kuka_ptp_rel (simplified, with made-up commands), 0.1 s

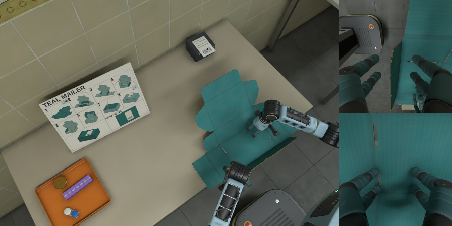R joints 43 11 -41 85 37 -110 -47, 500 -86 17, 0 0 -100, 1 100 0, 58, tips 18 -37 131, 19 36 131, -19 38 131, -19 -37 131. L joints 65 63 -69 127 87 -84 -120, 379 171 94, 0 -22 -98, 100 -1 1, 58, tips 19 37 131, 19 -37 131, -19 -37 131, -19 37 131. Torso joints 629. Base. Camera 344 538 1331, 33 -23 -92, -58 -81 -1

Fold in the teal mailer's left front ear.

R: GRIP(60.1)
L: PTP_REL {A1 -1.75, A2 -0.53, A3 -1.19, A4 -1.74, A5 -2.06, A6 1.88, A7 -1.78}
L: GRIP(57.9)
